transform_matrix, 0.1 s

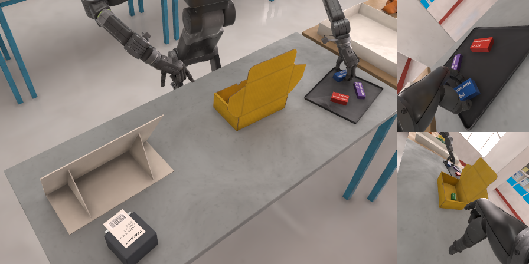R 402 -342 193, 8 16 -98, 41 89 18, 72, tips 15 -12 123, 16 106 124, 6 44 74, -10 40 67, -21 39 60. L 472 464 21, 1 0 -100, -100 -7 -1, 41, tips 15 -19 124, 24 -74 125, 6 -74 125, -10 -40 66, -21 -39 59. Base. Camera 1461 -743 1117, -62 29 -73, 41 91 1
right matrix: -0.909 0.410 0.076 0.402 0.417 0.895 0.160 -0.342 -0.002 0.177 -0.984 0.193; gripper: 0.072; thumb: 0.015 -0.012 0.123; index: 0.016 0.106 0.124; middle: 0.006 0.044 0.074; ring: -0.010 0.040 0.067; little: -0.021 0.039 0.060
left matrix: 0.072 -0.997 0.006 0.472 -0.997 -0.072 -0.002 0.464 0.002 -0.005 -1.000 0.021; gripper: 0.041; thumb: 0.015 -0.019 0.124; index: 0.024 -0.074 0.125; middle: 0.006 -0.074 0.125; ring: -0.010 -0.040 0.066; little: -0.021 -0.039 0.059
base: 0.000 0.000 0.000

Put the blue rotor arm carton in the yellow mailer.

right matrix: -0.910 0.408 0.076 0.402 0.415 0.896 0.160 -0.342 -0.003 0.177 -0.984 0.193; gripper: 0.071; index: 0.016 0.105 0.124; middle: 0.006 0.043 0.074
left gripper: 0.022; thumb: 0.015 -0.023 0.124; index: 0.024 -0.068 0.125; middle: 0.006 -0.069 0.125; ring: -0.010 -0.040 0.065
